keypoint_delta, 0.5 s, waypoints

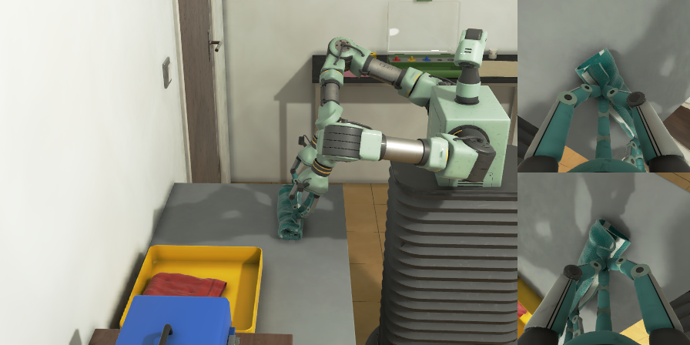R 104 1017 1937, -42 91 3, 91 42 -6, 4, tips 0 -5 147, 9 9 147, -12 7 144. L 95 1017 1765, -41 91 3, -91 -41 6, 4, tips 0 6 147, 9 -8 147, -11 -6 144. Base. Camera 1891, -1 45 89, 100 2 0

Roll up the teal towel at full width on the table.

R527533500456474502506508498t500529478i466477467m530483475 L526534497456472502507506499t500471478i466523468m530517474 B500500500
